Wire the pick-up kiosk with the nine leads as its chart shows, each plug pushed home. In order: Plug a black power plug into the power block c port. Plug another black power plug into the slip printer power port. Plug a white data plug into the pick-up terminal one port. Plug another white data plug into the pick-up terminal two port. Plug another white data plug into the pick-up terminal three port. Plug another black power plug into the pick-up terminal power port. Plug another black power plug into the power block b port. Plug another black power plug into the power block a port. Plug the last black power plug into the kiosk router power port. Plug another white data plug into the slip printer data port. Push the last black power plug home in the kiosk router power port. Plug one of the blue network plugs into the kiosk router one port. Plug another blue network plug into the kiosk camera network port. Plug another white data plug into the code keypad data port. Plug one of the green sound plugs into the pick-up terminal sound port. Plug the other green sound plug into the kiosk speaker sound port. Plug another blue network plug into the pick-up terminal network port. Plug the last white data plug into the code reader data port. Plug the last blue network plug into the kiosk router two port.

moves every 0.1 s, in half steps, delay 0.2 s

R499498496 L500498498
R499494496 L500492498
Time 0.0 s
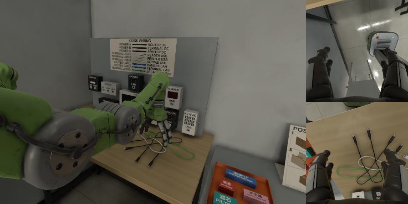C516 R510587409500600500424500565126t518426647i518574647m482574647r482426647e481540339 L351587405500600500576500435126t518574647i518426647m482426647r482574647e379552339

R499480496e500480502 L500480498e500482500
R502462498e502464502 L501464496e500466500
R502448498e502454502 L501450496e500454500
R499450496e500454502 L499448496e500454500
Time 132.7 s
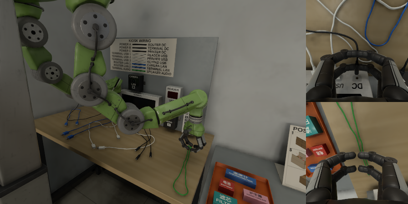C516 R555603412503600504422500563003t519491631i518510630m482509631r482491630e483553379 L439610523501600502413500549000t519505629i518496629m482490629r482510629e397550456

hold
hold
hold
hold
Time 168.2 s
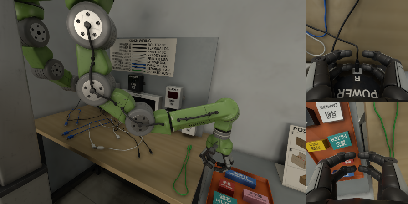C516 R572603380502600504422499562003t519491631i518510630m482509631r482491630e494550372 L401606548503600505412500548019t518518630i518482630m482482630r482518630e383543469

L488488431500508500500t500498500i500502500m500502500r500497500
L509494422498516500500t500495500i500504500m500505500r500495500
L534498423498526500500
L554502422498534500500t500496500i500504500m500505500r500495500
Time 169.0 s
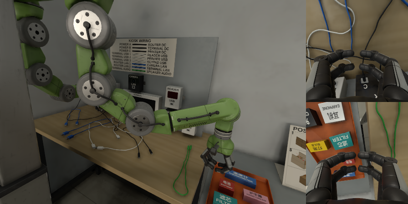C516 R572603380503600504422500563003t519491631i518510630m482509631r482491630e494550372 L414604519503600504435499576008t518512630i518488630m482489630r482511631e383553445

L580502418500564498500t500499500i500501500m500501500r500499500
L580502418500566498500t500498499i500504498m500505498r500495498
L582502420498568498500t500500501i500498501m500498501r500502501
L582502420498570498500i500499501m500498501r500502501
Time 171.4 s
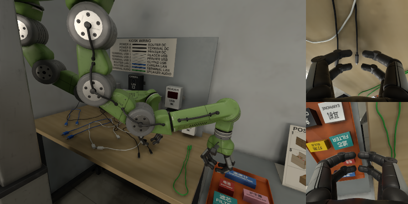C516 R572603380503600504422500563003t519491631i518510630m482509631r482491630e494550372 L504613432501600495594501534020t518518630i518482631m482481630r482518631e427541424

hold
hold
hold
L496498501
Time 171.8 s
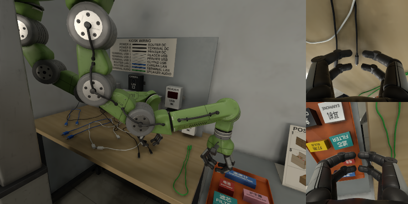C516 R572603380503600504422500563003t519491631i518510630m482509631r482491630e494550372 L504613432501600495594500534020t518518630i518482631m482481630r482518631e426542424

hold
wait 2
L496510499
L496522499
L498532498
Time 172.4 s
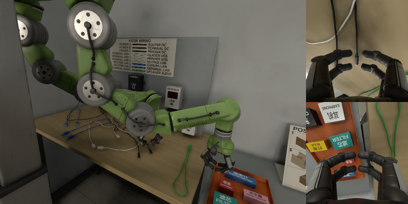C516 R572603380503600504422500563003t519491631i518510630m482509631r482491630e494550372 L504613432502600495594500534020t518518630i518482631m482481630r482518631e426542424

L498532500500498498500
L496530499
L496522499
L498512498
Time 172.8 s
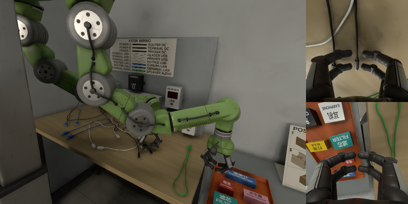C516 R572603380503600504422500563003t519491631i518510630m482509631r482491630e494550372 L503620432502600495594500535020t518518630i518482631m482481630r482518631e427543425

hold
hold
Lt500497501i500502501m500502500r500497500
Lt500494501i500504501m500505500r500495500
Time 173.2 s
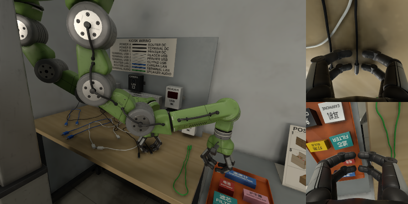C516 R572603380503600504422500563003t519491631i518510630m482509631r482491630e494550372 L504622432502600495594500535019t518517630i518482630m482481630r482518631e427543425

hold
Li500504501m500505500r500495500
Lt500498501i500504501m500505500r500495500
Lt500498500i500504500m500505500r500495500
Lt500498500i500504500m500499500r500500499
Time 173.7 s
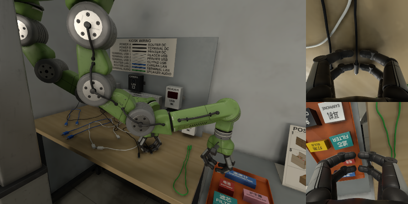C516 R572603380503600504422500563003t519491631i518510630m482509631r482491630e494550372 L504622432502600496594500535010t518512630i518486630m482486630r482513631e427543425

Lt500497500i500504500r500500499
Lt500497501i500504501m500499500
Lt500497501i500504501
Lt500497501i500504501
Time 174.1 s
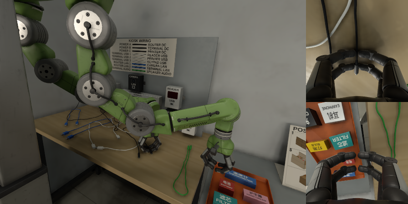C516 R572603380503600504422500563003t519491631i518510630m482509631r482491630e494550372 L504622432502600495594500535002t518509630i518491630m482486631r482512630e427543425

Lt500496500i500505500
L494504499i500505500
Lt500497497i500506496m500507496r500494497
Lt500489491i500519487m500519488r500482489
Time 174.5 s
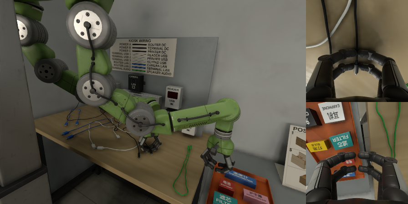C516 R572603380503600504422500563003t519491631i518510630m482509631r482491630e494550372 L504622432502600496594499535000t518508631i518492631m482486631r482512630e427543425

Lt500482484i500528476m500528478r500473479
Lt500480483i500530474m500529476r500471476
Lt500480484m500529477r500472477
Lt501481485i500528476
